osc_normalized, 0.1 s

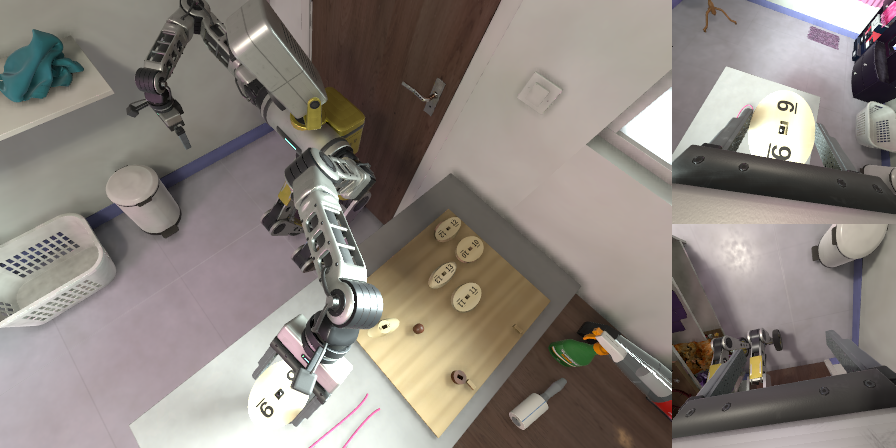R 327 -332 962, 0 0 -100, 0 -100 0, 110. L 513 517 1245, 70 7 -71, 9 -100 0, 83. Base. Camera 477 542 1827, -35 -30 -89, -75 66 8

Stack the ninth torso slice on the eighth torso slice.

[0.000, 0.000, 0.000, 0.000, 0.000, 0.000, -1.00, 0.008, 0.000, -0.011, -0.006, 0.001, -0.030, -0.32, 0.000, 0.000, 0.000]
